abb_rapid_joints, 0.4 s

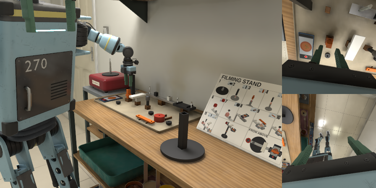R joints 122 44 -74 104 -64 115 -111, 374 -216 494, 0 0 -100, 0 -100 0, 110. L joints 93 133 -110 101 89 -65 35, 24 690 125, -1 1 -100, 92 -40 -1, 37. Torso joints 510. Base. Camera 838 -638 498, -46 85 -27, 88 48 0
T_ROB_R: MoveAbsJ [121.9,43.6,-74.1,104.1,-64.4,115.0,-111.4], vmax, fine, tool0;
T_ROB_R: g_MoveTo 110.0;
T_ROB_L: MoveAbsJ [92.9,132.6,-110.3,101.3,88.9,-64.8,34.5], vmax, fine, tool0;
T_ROB_L: g_MoveTo 37.3;
Set_torso [510.3];
Set_base [0.0,0.0,0.0];

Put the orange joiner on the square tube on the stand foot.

T_ROB_L: MoveAbsJ [94.7,131.0,-115.3,99.2,88.0,-60.7,35.0], vmax, fine, tool0;
Set_base [0.0,-0.1,0.0];
